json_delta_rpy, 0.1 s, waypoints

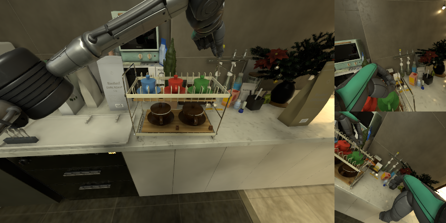R 377 -400 422, 17 0 -98, 98 0 17, 76, tips 15 1 124, 24 92 126, 6 93 125, -10 40 66, -22 39 60. L 538 -166 415, 30 -55 -78, -94 -6 -32, 0, tips 15 -42 124, 24 -53 126, 6 -54 124, -10 -43 56, -22 -42 51. Base. Head 0 30. Camera 138 -1 470, 81 0 -59, 0 -100 0

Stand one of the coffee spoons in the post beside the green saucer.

{"right": {"position": {"x": -0.9, "y": 0.7, "z": 0.6}, "grip": 0.80, "thumb": {"thumb_x": 0.0, "thumb_y": 0.1, "thumb_z": 0.0}, "index": {"index_x": 0.0, "index_y": 0.2, "index_z": 0.0}, "middle": {"middle_x": -0.1, "middle_y": -0.6, "middle_z": -0.3}, "ring": {"ring_x": 0.0, "ring_y": 0.9, "ring_z": 0.1}, "little": {"little_x": 0.2, "little_y": -0.8, "little_z": -0.6}}, "left": {"position": {"x": 7.8, "y": -8.7, "z": -37.2}, "rotation": {"roll": -1.1, "pitch": -0.5, "yaw": -0.2}, "thumb": {"thumb_x": 0.1, "thumb_y": -15.1, "thumb_z": -6.0}, "index": {"index_x": -2.6, "index_y": 9.0, "index_z": -3.3}, "middle": {"middle_x": -0.9, "middle_y": 8.1, "middle_z": -4.3}, "ring": {"ring_x": 0.6, "ring_y": 1.2, "ring_z": 0.4}, "little": {"little_x": 0.7, "little_y": 0.8, "little_z": 0.5}}, "base": {"forward": 0.0, "left": -0.8, "turn_left": 0.0}, "head": {"pan": 0.6, "tilt": 0.8}}
